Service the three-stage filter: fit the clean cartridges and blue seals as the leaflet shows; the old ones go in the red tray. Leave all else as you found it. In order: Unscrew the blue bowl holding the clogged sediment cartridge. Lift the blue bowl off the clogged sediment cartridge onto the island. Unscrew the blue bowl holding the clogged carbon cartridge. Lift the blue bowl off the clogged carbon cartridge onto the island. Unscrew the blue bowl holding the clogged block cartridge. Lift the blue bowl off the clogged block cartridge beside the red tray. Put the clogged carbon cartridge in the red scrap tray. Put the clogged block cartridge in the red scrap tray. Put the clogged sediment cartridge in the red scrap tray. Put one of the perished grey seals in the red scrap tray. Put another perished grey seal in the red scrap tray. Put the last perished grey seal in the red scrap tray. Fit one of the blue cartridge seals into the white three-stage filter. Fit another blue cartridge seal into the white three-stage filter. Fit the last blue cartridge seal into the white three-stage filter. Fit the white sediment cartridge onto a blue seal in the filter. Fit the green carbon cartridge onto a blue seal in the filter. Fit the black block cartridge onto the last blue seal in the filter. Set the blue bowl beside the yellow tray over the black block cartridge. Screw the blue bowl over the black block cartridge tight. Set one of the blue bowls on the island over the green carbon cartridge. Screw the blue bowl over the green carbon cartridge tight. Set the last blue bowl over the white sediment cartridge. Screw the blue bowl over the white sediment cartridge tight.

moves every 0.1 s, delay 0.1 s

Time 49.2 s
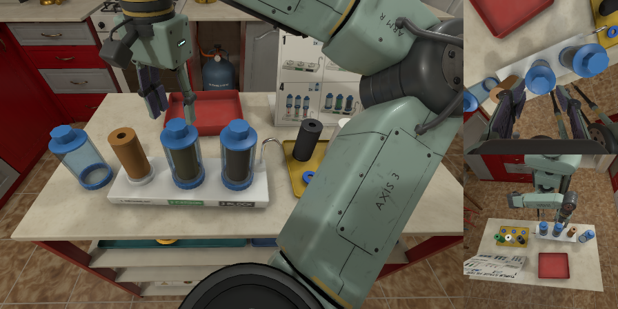C549 R474558328500600500591500459056e555531306 E513548

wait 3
R500500500500523500500
R500500500500546500500e501488489
R500499500500555500500e500494495
R500500501500554500500e500502502
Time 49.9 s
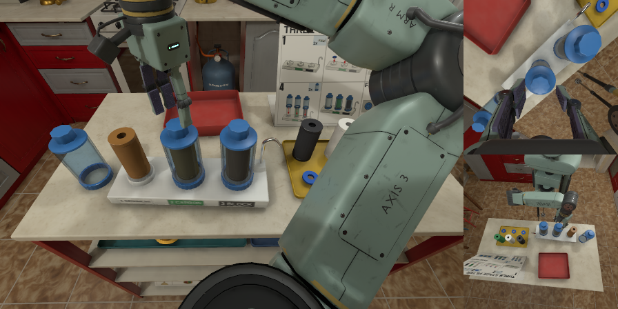C549 R474558328500600500566500425056e555528303 E513548

R500500501500555500500e500504503
R500501500500551500500e500502502
R499506500500533500500e501507506
R499513500e502511507
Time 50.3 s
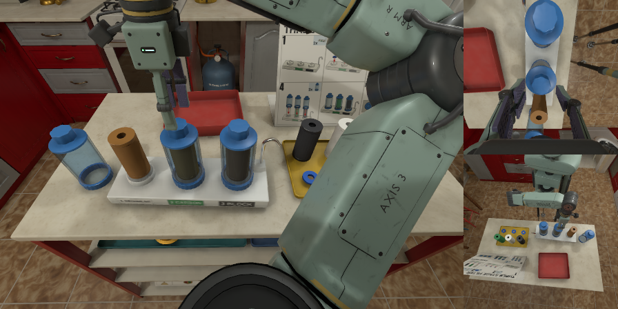C549 R474558328500600500496500400056e555529304 E513548

R500515500500502500500e503510505
R500514499
R500512499
R500510500
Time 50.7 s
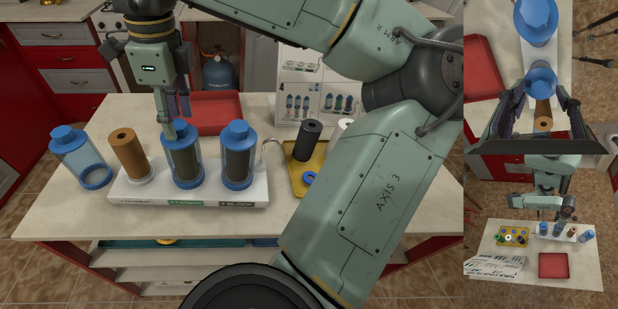C549 R473565328500600500491500400056e556532306 E513548

R500506501
R500502500
hold
hold
R500500500500500500474
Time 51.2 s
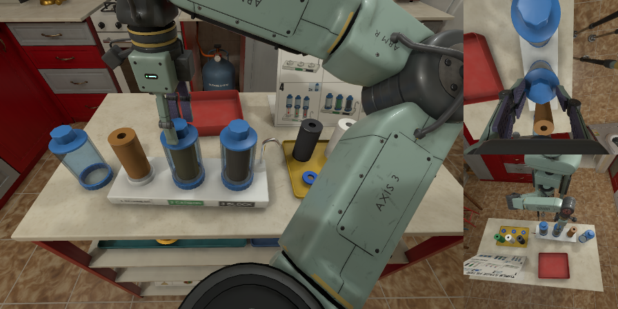C549 R474567328500600500491500400056e557534307 E513548

hold
hold
hold
hold
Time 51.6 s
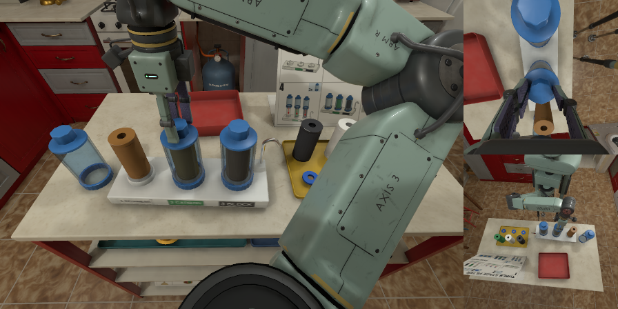C549 R474567328500600500491500400047e557534307 E513548

hold
hold
hold
R500500500500499500500
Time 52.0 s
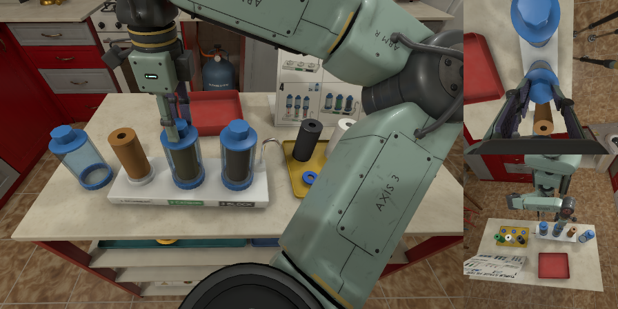C549 R474567328500600500491500400041e557534307 E513548

R500500500500494500500
R500500500500488500500
R500500501500480500500
R500500501501474500500
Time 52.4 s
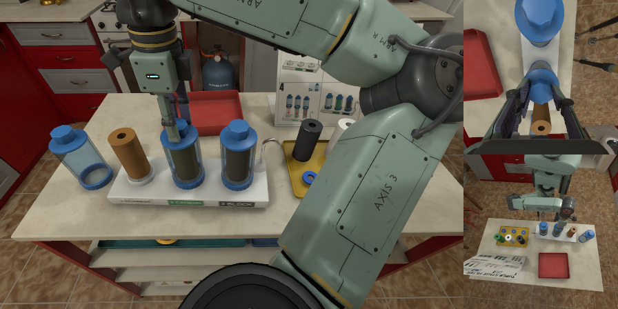C549 R474567328500600500499500400040e556535308 E513548

R500500501501467500500
R500500501501461500500e498508506
R500500501501455500500e500500500
R500500501501450500500e501501500
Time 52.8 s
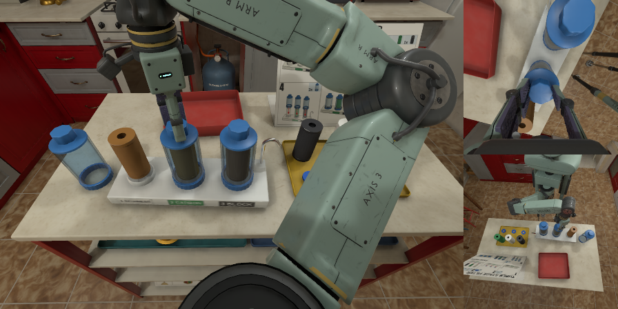C549 R474566328501600500544500410040e555540312 E513548

R500500501500448500500e500502501
R500500501500446500500e501499498
R500500501500447500500e502498498
R500500501500446501500e501501500
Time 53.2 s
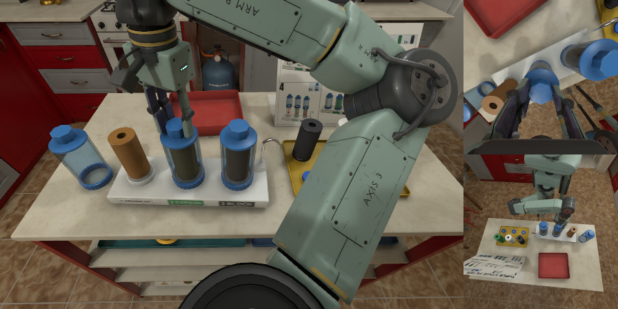C549 R474566328501600500594500465040e555540312 E513548

R500500501500447501500e500502501
R500500500500447501500e501502500
R500500500500447501500e501500499
R500500500500448501500e500505503
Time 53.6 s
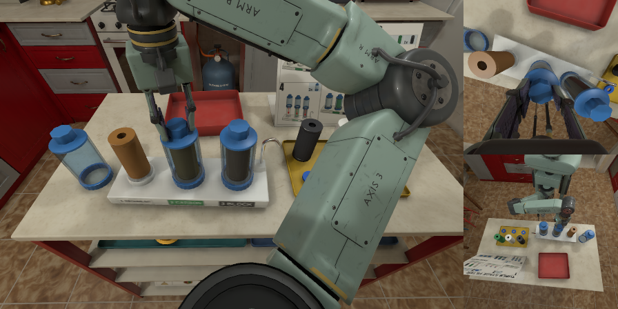C549 R474566328500600500591500542040e555540312 E513548

R500500500500454501500
R500500500500464501500
R500500500500479500500
hold
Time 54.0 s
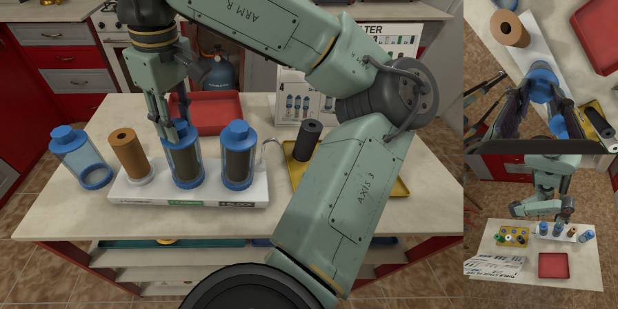C549 R474566328500600500546500589040e554545315 E513548

hold
R500500500500500500510
hold
hold
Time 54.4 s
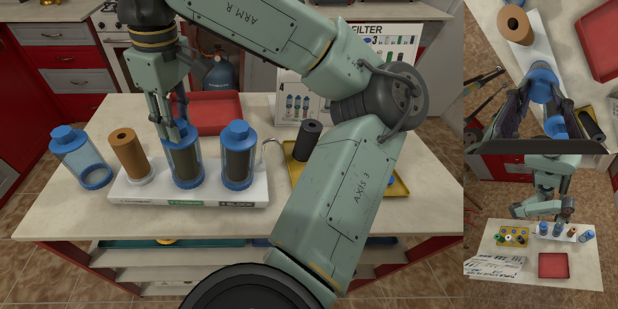C549 R474566328500600500540500592040e553546316 E513548

hold
hold
hold
R500500500500503500500
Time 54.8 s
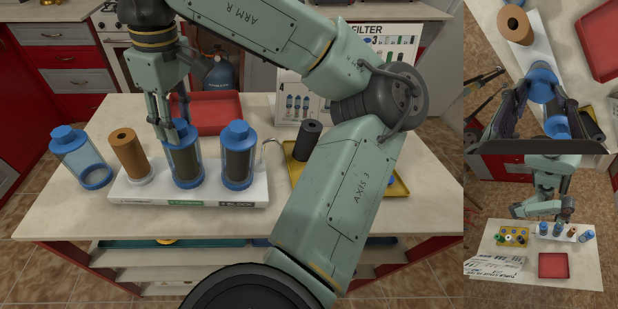C549 R474566328500600500540500592050e553546316 E513548

R500500500500522500500e505486489
R500500500500542500500
R501499500500551500500
R500499500500551501500e507471475
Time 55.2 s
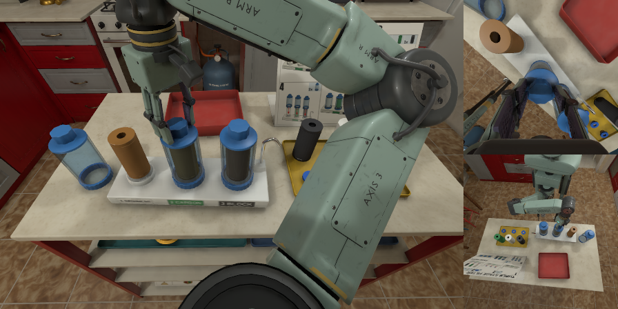C549 R474566328500600500574499567050e555541312 E513548

R500500500500552501500e504478481
R500500500500553500500e502488490
R500500500500552500500e501496497
R500500501500554500500e501500499
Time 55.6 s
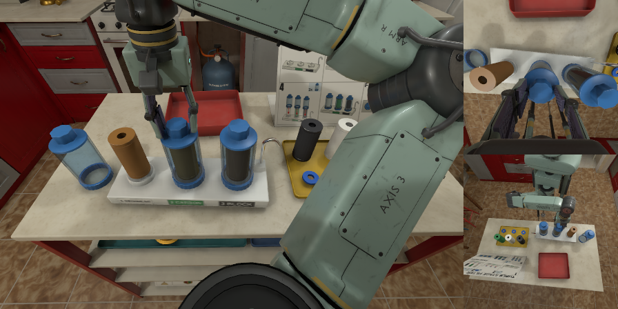C549 R474566328500600500600500497050e557532305 E513548

R500500500500553501500e501501500
R500500500500553500500e500503503
R500500500500553500500e500501501
R500500500500554500500e500499499
